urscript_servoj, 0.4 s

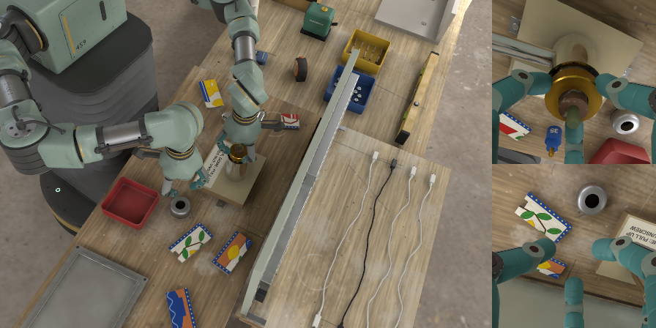R joints 105 32 -95 81 -117 117 100, 564 -199 207, 0 0 -100, 0 100 0, 36, tips 0 -26 147, 23 13 146, -23 13 146. L joints 102 2 -105 57 -103 102 -5, 599 -3 144, 0 0 -100, 90 -44 0, 42, tips 0 28 146, 26 -14 145, -26 -15 146. Torso joints 308. Base. Camera 922 -616 1201, -23 47 -85, 82 56 9
servoj([1.8350, 0.5642, -1.6516, 1.4176, -2.0483, 2.0458, 1.7383]) # right
rq_move(190) # right
set_thumb([0.000, -0.026, 0.147]) # right
set_index([0.023, 0.013, 0.146]) # right
set_middle([-0.023, 0.013, 0.146]) # right
servoj([1.7805, 0.0351, -1.8374, 0.9895, -1.8060, 1.7731, -0.0896]) # left
rq_move(179) # left
set_thumb([0.000, 0.028, 0.146]) # left
set_index([0.026, -0.014, 0.145]) # left
set_middle([-0.026, -0.015, 0.146]) # left
set_torso([0.308])
set_base([0.000, 0.000, 0.0000])

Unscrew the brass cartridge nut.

servoj([1.8327, 0.5667, -1.6511, 1.4210, -2.0488, 2.0439, 1.7403]) # right
rq_move(188) # right
set_thumb([0.000, -0.027, 0.147]) # right
set_index([0.022, 0.013, 0.146]) # right
set_middle([-0.023, 0.014, 0.146]) # right
servoj([1.7475, 0.0397, -1.7611, 0.9853, -1.9043, 1.8343, 0.9375]) # left
rq_move(206) # left
set_thumb([0.000, 0.002, 0.133]) # left
set_index([-0.006, 0.004, 0.127]) # left
set_middle([0.005, 0.005, 0.127]) # left
set_base([0.000, 0.000, -0.0001])
